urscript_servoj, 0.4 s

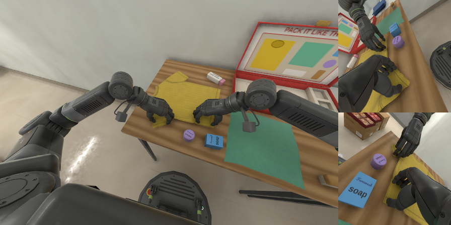R joints 80 45 -76 116 90 -60 -20, 414 -62 16, 0 1 -100, 9 100 1, 47, tips 15 15 124, 21 76 125, 4 79 125, -12 75 122, -28 77 110. L joints 53 53 -44 127 85 -74 -20, 375 134 16, 0 0 -100, -17 99 0, 46, tips 14 -19 124, 21 -80 125, 5 -81 124, -12 -76 122, -28 -78 109. Torso joints 186. Base. Camera 146 20 456, 53 16 -83, 24 -97 -4
servoj([1.3988, 0.7895, -1.3241, 2.0187, 1.5686, -1.0520, -0.3405]) # right
rq_move(130) # right
set_thumb([0.015, 0.015, 0.124]) # right
set_index([0.021, 0.076, 0.125]) # right
set_middle([0.004, 0.079, 0.125]) # right
set_ring([-0.012, 0.075, 0.122]) # right
set_little([-0.028, 0.077, 0.110]) # right
servoj([0.9226, 0.9315, -0.7756, 2.2120, 1.4762, -1.2955, -0.3508]) # left
rq_move(132) # left
set_thumb([0.014, -0.019, 0.124]) # left
set_index([0.021, -0.080, 0.125]) # left
set_middle([0.005, -0.081, 0.124]) # left
set_ring([-0.012, -0.076, 0.122]) # left
set_little([-0.028, -0.078, 0.109]) # left
set_torso([0.186])
set_base([0.000, 0.000, 0.0000])

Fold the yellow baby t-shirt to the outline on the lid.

servoj([1.3944, 0.7959, -1.3239, 2.0186, 1.5718, -1.0511, -0.3498]) # right
rq_move(127) # right
set_index([0.021, 0.080, 0.125]) # right
set_middle([0.004, 0.078, 0.125]) # right
set_ring([-0.012, 0.078, 0.122]) # right
set_little([-0.028, 0.081, 0.109]) # right
servoj([0.9166, 0.9382, -0.7742, 2.2094, 1.4787, -1.2921, -0.3597]) # left
rq_move(123) # left
set_thumb([0.015, -0.021, 0.124]) # left
set_index([0.021, -0.081, 0.126]) # left
set_middle([0.004, -0.083, 0.125]) # left
set_ring([-0.012, -0.077, 0.122]) # left
set_little([-0.028, -0.079, 0.109]) # left
set_base([0.000, 0.000, 0.0001])
